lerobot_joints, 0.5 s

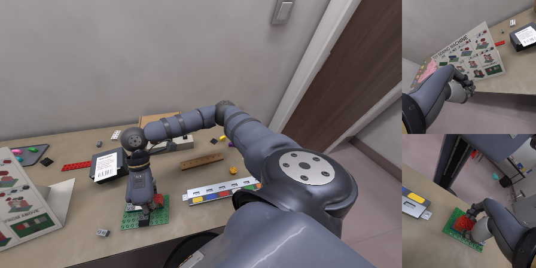R joints 72 32 -82 112 109 -80 -70, 334 -40 67, 0 0 -100, -83 56 0, 26, tips 15 24 124, 24 66 125, 7 65 125, -10 43 56, -22 42 51. L joints 136 93 -106 133 85 -85 40, 397 359 266, 0 0 -100, -100 0 0, 0, tips 15 -41 124, 23 -50 125, 6 -49 125, -10 -41 60, -22 -40 55. Torso joints 577. Base. Head -42 46. Camera 110 -54 550, 52 -47 -72, -67 -74 0
{"right_j1.pos": 71.7, "right_j2.pos": 32.3, "right_j3.pos": -82.4, "right_j4.pos": 111.9, "right_j5.pos": 109.2, "right_j6.pos": -80.0, "right_j7.pos": -70.1, "right_grip.pos": 27, "right_thumb_x.pos": 15.3, "right_thumb_y.pos": 24.3, "right_thumb_z.pos": 124.3, "right_index_x.pos": 24.0, "right_index_y.pos": 65.8, "right_index_z.pos": 125.1, "right_middle_x.pos": 6.8, "right_middle_y.pos": 65.4, "right_middle_z.pos": 125.3, "right_ring_x.pos": -10.5, "right_ring_y.pos": 43.2, "right_ring_z.pos": 55.6, "right_little_x.pos": -22.1, "right_little_y.pos": 42.0, "right_little_z.pos": 50.5, "left_j1.pos": 135.8, "left_j2.pos": 93.3, "left_j3.pos": -106.2, "left_j4.pos": 132.5, "left_j5.pos": 84.5, "left_j6.pos": -84.8, "left_j7.pos": 39.6, "left_grip.pos": 0, "left_thumb_x.pos": 15.0, "left_thumb_y.pos": -41.2, "left_thumb_z.pos": 123.5, "left_index_x.pos": 23.4, "left_index_y.pos": -50.0, "left_index_z.pos": 125.2, "left_middle_x.pos": 5.9, "left_middle_y.pos": -49.5, "left_middle_z.pos": 124.6, "left_ring_x.pos": -9.8, "left_ring_y.pos": -41.1, "left_ring_z.pos": 60.2, "left_little_x.pos": -21.6, "left_little_y.pos": -40.3, "left_little_z.pos": 54.8, "t1.pos": 577.1, "forward.pos": 0.0, "left.pos": 0.0, "turn_left.pos": 0.0, "pan.pos": -42.1, "tilt.pos": 45.8}

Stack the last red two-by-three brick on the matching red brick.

{"right_j1.pos": 70.6, "right_j2.pos": 32.2, "right_j3.pos": -83.1, "right_j4.pos": 111.2, "right_j5.pos": 108.1, "right_j6.pos": -79.4, "right_j7.pos": -71.0, "right_grip.pos": 11, "right_thumb_x.pos": 20.3, "right_thumb_y.pos": 65.3, "right_thumb_z.pos": 106.3, "right_index_x.pos": 21.0, "right_index_y.pos": 45.8, "right_index_z.pos": 117.1, "right_middle_x.pos": 4.8, "right_middle_y.pos": 44.4, "right_middle_z.pos": 115.2, "right_ring_x.pos": -10.2, "right_ring_y.pos": 42.7, "right_ring_z.pos": 55.9, "right_little_x.pos": -21.1, "right_little_y.pos": 42.0, "right_little_z.pos": 51.5, "left_j1.pos": 135.7, "left_j2.pos": 93.2, "left_j3.pos": -106.3, "left_j4.pos": 132.3, "left_j5.pos": 84.5, "left_j6.pos": -84.7, "left_j7.pos": 39.5, "left_grip.pos": 0, "left_thumb_x.pos": 15.1, "left_thumb_y.pos": -43.5, "left_thumb_z.pos": 122.7, "left_index_x.pos": 23.4, "left_index_y.pos": -48.7, "left_index_z.pos": 125.0, "left_middle_x.pos": 6.1, "left_middle_y.pos": -48.5, "left_middle_z.pos": 124.0, "left_ring_x.pos": -9.9, "left_ring_y.pos": -41.1, "left_ring_z.pos": 59.5, "left_little_x.pos": -20.7, "left_little_y.pos": -40.2, "left_little_z.pos": 54.2, "t1.pos": 576.7, "forward.pos": -0.1, "left.pos": 0.0, "turn_left.pos": 0.0, "pan.pos": -42.0, "tilt.pos": 45.8}
